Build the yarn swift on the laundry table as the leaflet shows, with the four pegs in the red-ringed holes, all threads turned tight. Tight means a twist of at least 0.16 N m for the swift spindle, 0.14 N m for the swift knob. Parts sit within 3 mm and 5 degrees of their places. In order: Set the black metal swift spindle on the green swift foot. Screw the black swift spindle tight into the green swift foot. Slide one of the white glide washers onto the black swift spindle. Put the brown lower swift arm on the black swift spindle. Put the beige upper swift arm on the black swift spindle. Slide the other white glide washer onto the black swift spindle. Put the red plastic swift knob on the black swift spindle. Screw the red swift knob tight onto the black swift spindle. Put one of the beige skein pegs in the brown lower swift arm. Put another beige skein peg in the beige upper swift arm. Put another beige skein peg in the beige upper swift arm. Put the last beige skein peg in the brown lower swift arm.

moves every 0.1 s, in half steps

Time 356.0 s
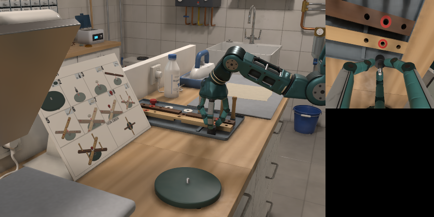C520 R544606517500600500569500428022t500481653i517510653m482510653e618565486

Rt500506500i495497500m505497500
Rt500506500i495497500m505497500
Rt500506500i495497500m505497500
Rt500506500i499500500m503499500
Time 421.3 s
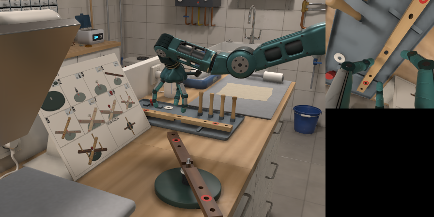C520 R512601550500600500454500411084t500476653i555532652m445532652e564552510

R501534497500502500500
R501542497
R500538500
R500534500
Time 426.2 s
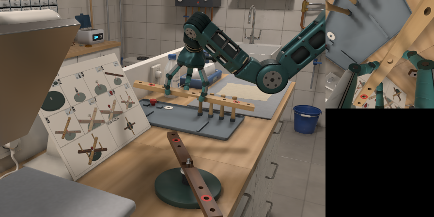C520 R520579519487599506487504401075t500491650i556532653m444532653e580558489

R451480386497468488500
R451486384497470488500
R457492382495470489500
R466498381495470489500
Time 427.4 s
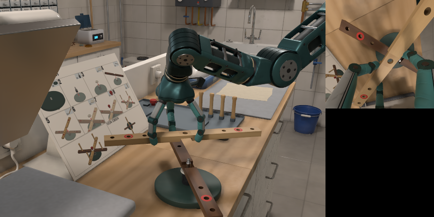C520 R509586445499600500519500402075t500491650i556532653m444532653e572543453

R510520443499502498500
R509516456
R505510475
R503502491498500501500
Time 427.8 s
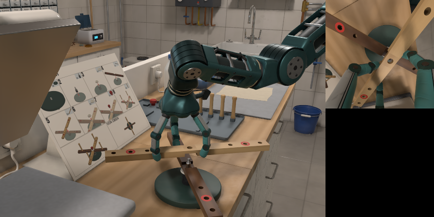C520 R511590435500600500518500402075t500491650i556532653m444532653e573540448

hold
hold
hold
hold
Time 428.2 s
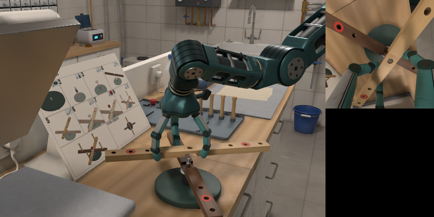C520 R511590435499600500518500402075t500491650i556532653m444532653e573540448

R497510499496500498500
R496520501493500497500
R497524502
R498522501
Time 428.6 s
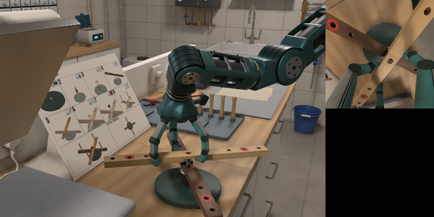C520 R510594435500600497518497402075t500491650i556532653m444532653e572540449

R501522502
R502520499
R500516500
R500512500
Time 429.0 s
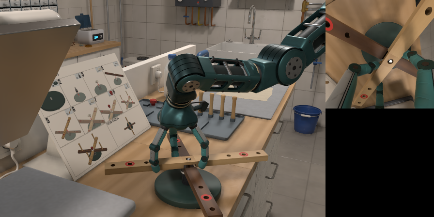C520 R510598435500600497518497402075t500491650i556532653m444532653e572540449

R502512499
R502512496
R503512498
R503504501
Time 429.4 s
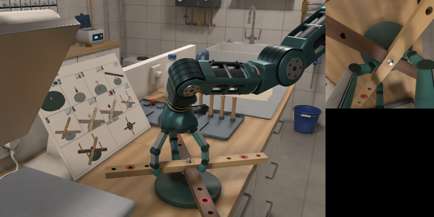C520 R511600434500600497518497402075t500491650i556532653m444532653e573541449

R501500504
R499498506
R495498503
R493498500
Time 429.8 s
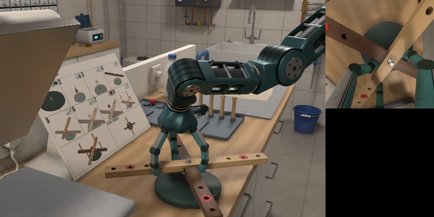C520 R510600435500600497518497402075t500491650i556532653m444532653e572541449

R496498498
R499500496
R501504497
R500508500
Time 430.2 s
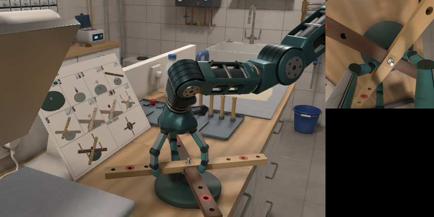C520 R510601434500600497518497402075t500491650i556532653m445532653e572540449

R501506502
hold
hold
hold
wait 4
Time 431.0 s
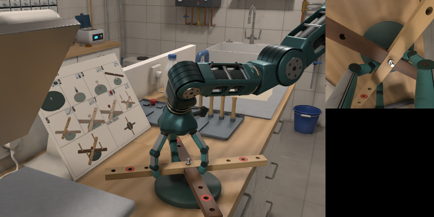C520 R510601435500600497518497402075t500491650i556532653m445532653e573541449

Rt500493498i504503500m496503500
hold
Rt500493498i505503500m495503500
R501500502t500491500i504502500m496502500
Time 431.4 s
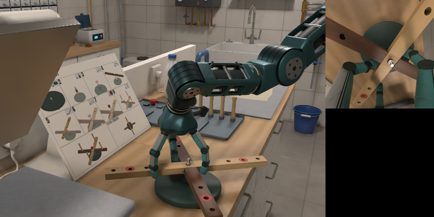C520 R510601435500600497518497402087t500483648i560535653m440535653e573541449

Rt500489502i504502500m496502500
Rt500491504i505503500m495503500
Ri505503499m495503499
Ri505503499m495503499
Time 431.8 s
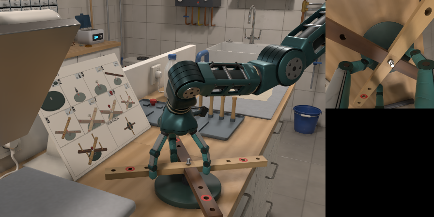C520 R510601435500600497518497402102t500473652i566538653m435538653e573541449

Ri505503499m495503499
hold
Ri502501500
hold
R500494500500498500500t500496500i497498500m503498500
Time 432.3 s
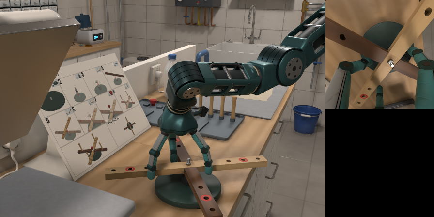C520 R510601435500600497518497402108t500473652i570540652m431540652e573541449

R500466500500490500500i492495500m508496500
R502438506500480500500i490494500m510494500
R501426538500476500500i490494500m510494500
R501428574500478500500i490494500m510494500
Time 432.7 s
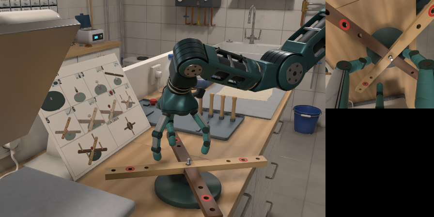C520 R510588440500600497532497405093t500469652i558534653m442533652e574544451

R501448605502482499500i490494500m510494500
R498470624502486499500i490494500m510494500
R500484630502490499500i490494500m510494500
R499486628500492500500i490494500m510494500
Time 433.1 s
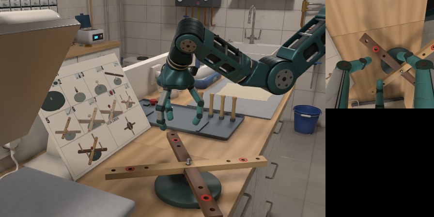C520 R510582466501600497541497409074t500469652i546527653m454526652e575551464

R499486628501494502500i490494500m510494500
R499486628503492501500i490494500m510494500
R502488629503492501500i490494500m510494500
R500488630503492501500i489494500m510494500
